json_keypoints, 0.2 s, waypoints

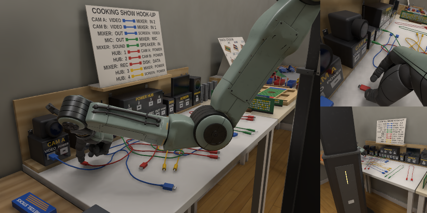R 575 -319 39, 26 -35 -90, -80 -59 0, 10, tips 19 36 149, 21 76 150, 8 52 90, -13 48 80. Base. Camera 624 500 426, -33 -90 -27, -94 35 -1
{"arm": {"points": [543.7, -277.1, 146.6, 586.5, -310.7, 38.6, 562.8, -328.2, 38.7], "thumb": [19.4, 35.6, 148.8], "index": [20.8, 76.3, 150.2], "middle": [8.2, 52.2, 89.8], "ring": [-13.4, 48.3, 79.8]}, "base": [0.0, 0.0, 0.000]}

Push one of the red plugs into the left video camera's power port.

{"arm": {"points": [544.6, -277.5, 144.5, 587.5, -311.1, 36.5, 563.8, -328.6, 36.6], "thumb": [19.5, 35.5, 148.8], "index": [20.6, 76.2, 150.3], "middle": [7.3, 52.1, 89.5], "ring": [-13.4, 48.3, 80.6]}, "base": [0.1, 0.0, 0.000]}
